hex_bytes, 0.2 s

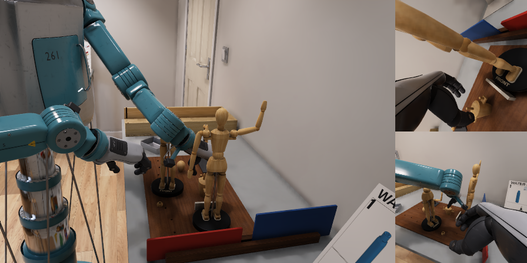R -148 350 623, -11 82 56, 98 0 19, 33, tips 15 23 125, 24 71 126, 6 71 125. L 51 441 793, 3 90 43, -99 8 -10, 47, tips 15 -16 125, 23 -78 125, 6 -78 125. Base. Camera 1333, 2 36 93, 100 -6 0

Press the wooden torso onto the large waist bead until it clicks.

800800800800800800A658008008008008008008008008007F87FA8058007F6808816800800800800800800800800800800800800
